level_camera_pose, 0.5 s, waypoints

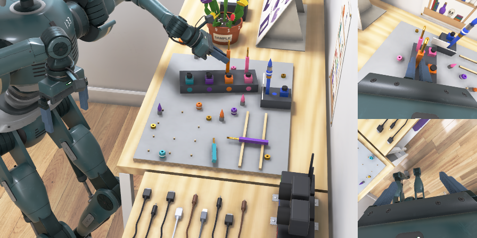R -288 878 1211, 0 100 0, -60 0 -80, 110. L 152 1063 1801, 80 61 2, 2 0 -100, 11. Base. Camera 1967, 0 59 81, 100 1 0
R428719553500600500440500420110 L538766700580561502502500400011 B500500500

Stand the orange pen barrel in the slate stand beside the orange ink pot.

L538768700580561502502500400000
